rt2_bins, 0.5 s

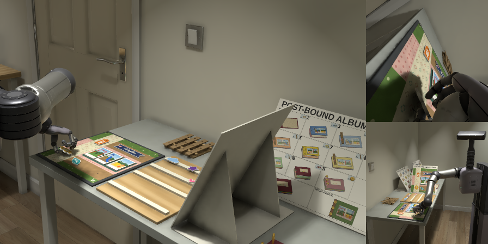R 519 43 818, -5 -31 -95, 78 -60 16, 10, tips 14 23 91, 14 56 92, 5 36 62, -9 33 56. Base. Camera -723 -888 1509, 87 35 -35, 38 -92 3

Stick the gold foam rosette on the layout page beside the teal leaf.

0 126 129 124 151 144 127 220 128 127 128 128 128 128 128 128 128 128 128 128 128 128 128
